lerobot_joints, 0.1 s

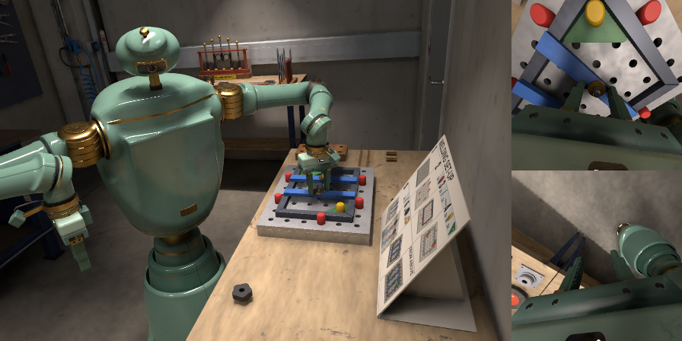R joints 88 84 -66 131 -126 122 96, 365 -359 172, 1 0 -100, -100 1 -1, 50. L joints 88 74 -84 124 117 -105 60, 407 331 84, 0 0 -100, -40 -92 0, 42. Torso joints 258. Base. Camera 1194 -438 674, -75 51 -42, 60 79 -10
{"right_j1.pos": 87.9, "right_j2.pos": 84.0, "right_j3.pos": -66.4, "right_j4.pos": 131.3, "right_j5.pos": -126.4, "right_j6.pos": 121.8, "right_j7.pos": 96.1, "right_grip.pos": 45, "left_j1.pos": 88.2, "left_j2.pos": 73.8, "left_j3.pos": -84.2, "left_j4.pos": 124.1, "left_j5.pos": 116.6, "left_j6.pos": -105.1, "left_j7.pos": 60.1, "left_grip.pos": 39, "t1.pos": 257.8, "forward.pos": 0.0, "left.pos": 0.0, "turn_left.pos": 0.0}

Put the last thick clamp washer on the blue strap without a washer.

{"right_j1.pos": 87.9, "right_j2.pos": 84.0, "right_j3.pos": -66.4, "right_j4.pos": 131.3, "right_j5.pos": -126.4, "right_j6.pos": 121.7, "right_j7.pos": 96.1, "right_grip.pos": 45, "left_j1.pos": 90.6, "left_j2.pos": 74.6, "left_j3.pos": -83.0, "left_j4.pos": 123.9, "left_j5.pos": 120.0, "left_j6.pos": -107.7, "left_j7.pos": 60.0, "left_grip.pos": 39, "t1.pos": 257.9, "forward.pos": 0.0, "left.pos": 0.0, "turn_left.pos": 0.0}
